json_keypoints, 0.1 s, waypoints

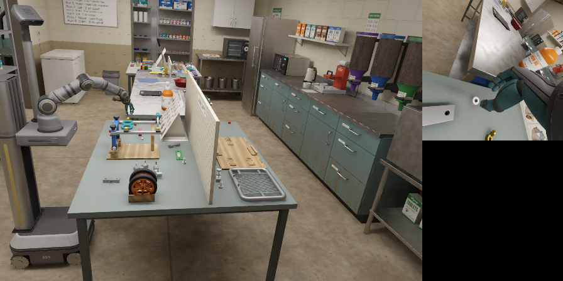R 512 397 68, 1 0 -100, 49 87 0, 31, tips 12 17 105, 17 61 106, 3 61 106. Base. Camera 714 -1930 831, 18 91 -38, 98 -16 8
{"arm": {"points": [510.9, 397.0, 188.4, 498.9, 374.3, 68.4, 524.1, 419.1, 68.4], "thumb": [12.3, 17.3, 104.7], "index": [17.5, 61.3, 105.9], "middle": [3.5, 61.3, 105.9]}, "base": [0.0, 0.0, 0.000]}

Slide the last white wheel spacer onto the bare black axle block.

{"arm": {"points": [513.2, 395.3, 158.8, 500.9, 372.9, 38.8, 526.5, 417.5, 38.9], "thumb": [12.5, 16.8, 104.7], "index": [17.4, 61.3, 105.9], "middle": [3.5, 61.4, 105.8]}, "base": [0.3, 0.9, -0.001]}
